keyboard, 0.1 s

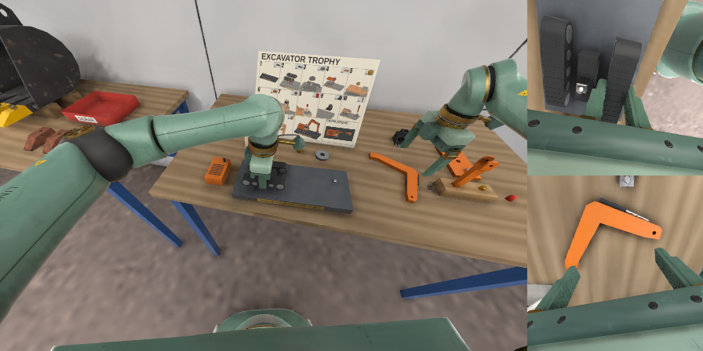R 452 371 369, -1 100 0, 5 0 -100, 106. L 0 407 312, 1 100 -1, -15 0 -99, 25. Base. Camera 479, 0 78 63, 100 0 0

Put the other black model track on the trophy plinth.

L> f4 x10
